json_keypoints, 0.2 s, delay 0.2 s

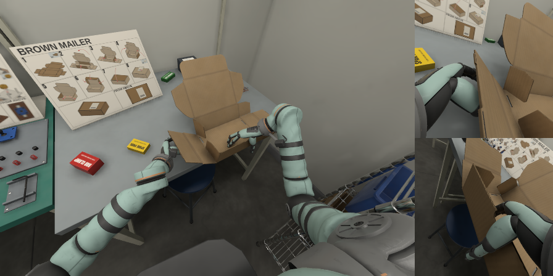R 432 -321 815, -11 10 -99, 64 77 1, 80, tips 9 -4 104, 18 89 104, 4 89 105. L 507 -108 838, 26 -88 -40, -93 -33 12, 81, tips 12 9 103, 18 -89 104, 3 -89 105. Base. Head -22 40. Camera 169 -32 1296, 57 -29 -77, -37 -93 7
{"right": {"points": [446.1, -333.7, 933.9, 400.5, -360.0, 815.0, 464.2, -282.5, 815.8], "thumb": [9.3, -3.9, 104.3], "index": [18.0, 88.7, 104.4], "middle": [3.8, 89.3, 104.8]}, "left": {"points": [475.8, -2.9, 886.9, 460.1, -124.9, 844.6, 554.1, -91.2, 832.2], "thumb": [12.0, 9.1, 103.1], "index": [17.9, -88.7, 104.4], "middle": [2.9, -89.4, 105.2]}, "base": [0.0, 0.0, 0.000], "head": [-0.384, 0.697]}

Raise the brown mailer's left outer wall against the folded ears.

{"right": {"points": [452.4, -333.0, 924.9, 403.6, -359.8, 807.3, 466.6, -281.4, 806.3], "thumb": [11.5, -8.4, 103.3], "index": [17.9, 88.3, 104.7], "middle": [2.8, 91.5, 105.4]}, "left": {"points": [557.9, -28.3, 898.3, 508.1, -137.9, 849.5, 604.7, -126.7, 827.6], "thumb": [17.2, 5.7, 103.4], "index": [17.9, -88.5, 104.6], "middle": [3.0, -87.2, 105.2]}, "base": [0.5, 0.0, 0.000]}
